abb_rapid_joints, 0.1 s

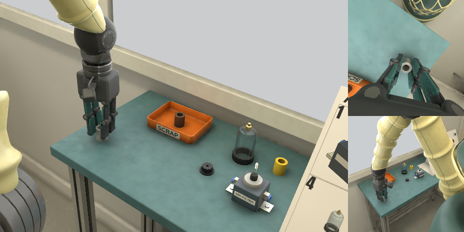R joints 157 -12 -16 134 34 -31 -17, 523 -288 836, 0 0 -100, 39 92 0, 22. Torso joints 459. Camera -217 -425 1353, 84 -4 -54, -1 -100 5
MoveAbsJ [156.9,-11.8,-16.0,133.6,33.9,-31.2,-17.4], vmax, fine, tool0;
g_MoveTo 22.0;
Set_torso [459.2];

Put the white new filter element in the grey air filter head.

MoveAbsJ [157.1,-12.6,-16.3,133.6,34.8,-31.9,-15.6], vmax, fine, tool0;
g_MoveTo 1.2;
